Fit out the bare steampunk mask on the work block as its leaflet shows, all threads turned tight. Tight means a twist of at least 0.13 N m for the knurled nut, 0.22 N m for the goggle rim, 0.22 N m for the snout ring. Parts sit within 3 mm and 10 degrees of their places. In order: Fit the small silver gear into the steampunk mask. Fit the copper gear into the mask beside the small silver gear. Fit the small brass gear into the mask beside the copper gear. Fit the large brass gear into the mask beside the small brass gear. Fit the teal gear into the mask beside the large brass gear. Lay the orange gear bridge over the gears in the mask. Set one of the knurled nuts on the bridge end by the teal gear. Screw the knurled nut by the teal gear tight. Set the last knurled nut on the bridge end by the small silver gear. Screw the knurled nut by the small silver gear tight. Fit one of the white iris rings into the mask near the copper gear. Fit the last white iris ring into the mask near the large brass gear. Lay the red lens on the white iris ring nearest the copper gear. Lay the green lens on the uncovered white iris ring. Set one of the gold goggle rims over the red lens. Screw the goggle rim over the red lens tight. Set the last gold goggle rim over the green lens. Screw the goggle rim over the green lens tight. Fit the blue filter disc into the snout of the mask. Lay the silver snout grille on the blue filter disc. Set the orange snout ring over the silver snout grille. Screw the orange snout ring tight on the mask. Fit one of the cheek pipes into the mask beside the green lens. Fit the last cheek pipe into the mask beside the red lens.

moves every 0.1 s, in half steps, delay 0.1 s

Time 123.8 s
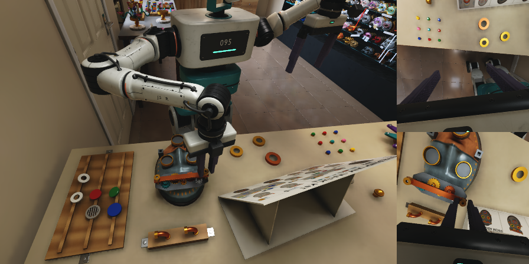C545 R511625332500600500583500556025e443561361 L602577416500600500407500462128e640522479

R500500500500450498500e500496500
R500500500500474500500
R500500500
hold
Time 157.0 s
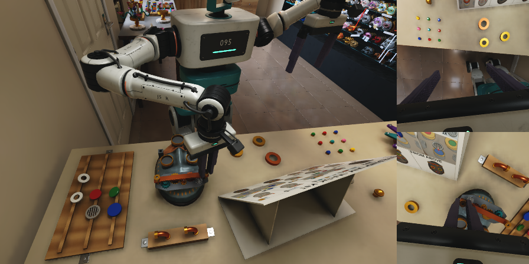C545 R511625332500600500410500457018e443558361 L602577416500600500407500462128e640522479

R500500500500516500500e502494500
R500500500500514500500
R500500500500516500500
R500500500500528500500
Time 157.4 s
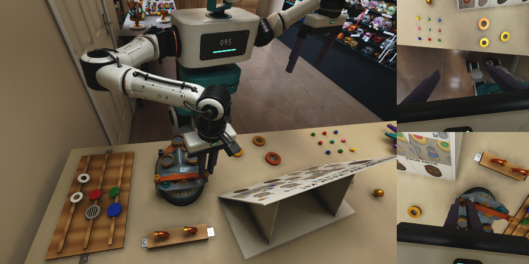C545 R511625332500600500405500468018e443558361 L602577416500600500407500462128e640522479

R500500500500536500500
R500500500500530500500
R500500500500520500500
R500500500500514500500
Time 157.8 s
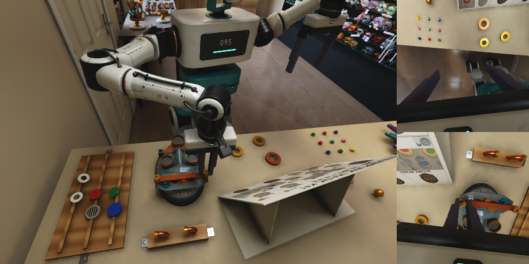C545 R511625332500600500401500489018e443558361 L602577416500600500407500462128e640522479

R500500500500514500500
R500500500500514500500
R500500500500514500500
hold
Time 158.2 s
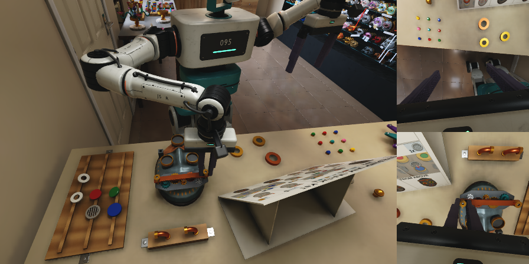C545 R511625332500600500400500500017e443558361 L602577416500600500407500462128e640522479

hold
R500500500500512500500
R502500500500522500500e498490502
R502500500500514500500
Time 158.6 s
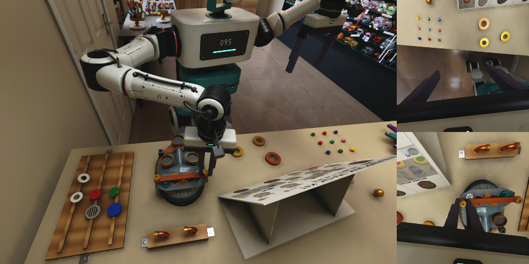C545 R511625332500600500400500509017e443557362 L602577416500600500407500462128e640522479

R500500500500504500510
R500500500500502498508
hold
R502500500500500500500
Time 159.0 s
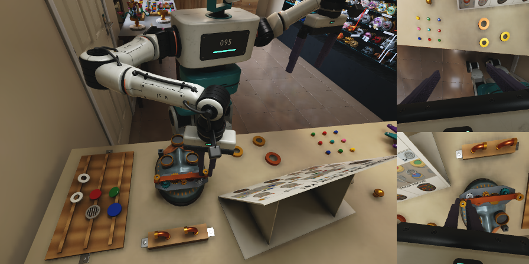C545 R512625332500600500401500511027e442557362 L602577416500600500407500462128e640522479

R500498500
R494484501
R484470499500502500521
R455472494500506500500
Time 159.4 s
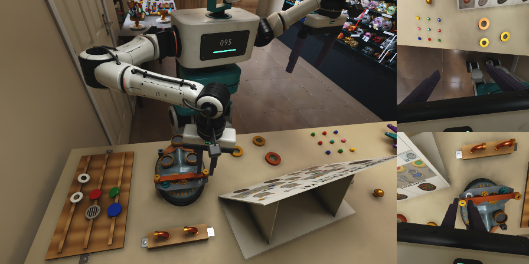C545 R510622332500600500401500512025e441555362 L602577416500600500407500462128e640522479

R427480491500512500500
R407490490500522500500
R397496489500532500500
R392500488500540500500
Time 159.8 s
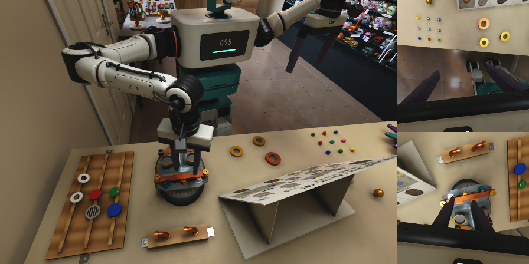C545 R491619330500600500404501528046e426556369 L602577416500600500407500462128e640522480

R392500488500544502500e436504542
R392504488502546502500e442502543
R394508488502546500500
R395514490500546500500
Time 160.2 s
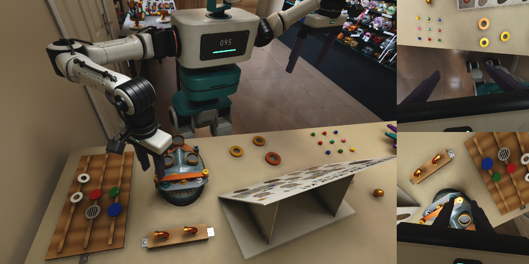C545 R467620327501600500419500559046e412558379 L602577416500600500407500462128e640522480

R395522490500544502500
R399530489500544502500
R400536487500546502500
R399538489500546502500
